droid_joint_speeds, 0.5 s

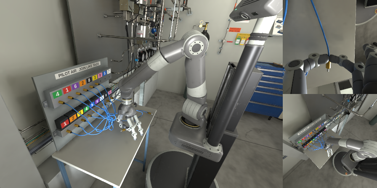R joints -63 16 -43 124 -135 -59 28, 415 219 792, -10 17 -98, -97 19 13, 0, tips 0 -15 158, 30 99 175, 0 7 160, -30 97 175. Torso joints 561. Camera 97 750 1353, 36 -82 -45, -90 -43 6

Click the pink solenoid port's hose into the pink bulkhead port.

[0.24, -0.20, -0.15, -0.18, 0.38, -0.79, 0.73, 1.00, 0.000, 0.007, -0.005, 0.000, -0.003, 0.000, 0.000, -0.011, -0.007, 0.000, 0.000, 0.000, 0.000]
